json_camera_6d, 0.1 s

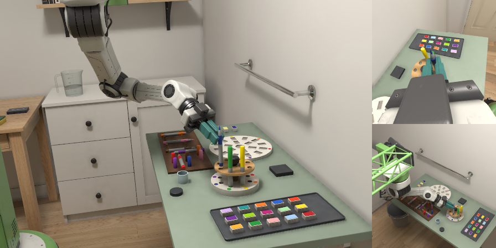R 94 42 1149, 57 65 -50, -78 24 -58, 11. Base. Camera 1334, -5 -95 -32
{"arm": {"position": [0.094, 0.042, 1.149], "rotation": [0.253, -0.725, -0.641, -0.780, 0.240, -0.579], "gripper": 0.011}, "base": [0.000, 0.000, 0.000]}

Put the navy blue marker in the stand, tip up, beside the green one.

{"arm": {"position": [0.094, 0.045, 1.150], "rotation": [0.269, -0.716, -0.644, -0.780, 0.230, -0.582], "gripper": 0.000}, "base": [0.000, 0.000, 0.000]}
